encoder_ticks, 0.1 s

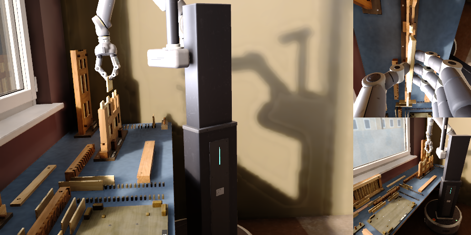R joints -80 39 -55 119 26 57 107, 433 250 371, -4 -5 -100, -53 -84 6, 4, tips 0 -16 176, 30 12 178, 0 12 178, -30 10 178. Torso joints 983. Base. Camera -1325 980 529, 82 -53 -21, -55 -83 -4
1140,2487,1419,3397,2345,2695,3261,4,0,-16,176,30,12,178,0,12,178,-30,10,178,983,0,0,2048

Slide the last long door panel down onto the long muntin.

1145,2497,1430,3401,2362,2680,3259,0,0,-5,172,30,6,176,0,6,176,-30,2,174,983,0,0,2048
